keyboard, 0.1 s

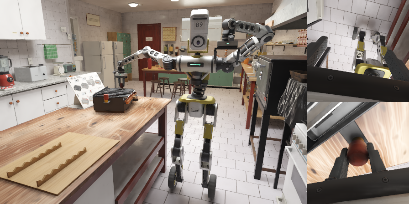R -310 375 1961, -1 100 0, -89 0 46, 34. L 425 100 1220, 0 100 0, -93 0 36, 110. Base. Camera 527, 0 27 96, 100 1 0

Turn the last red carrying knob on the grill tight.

R> e13 x10
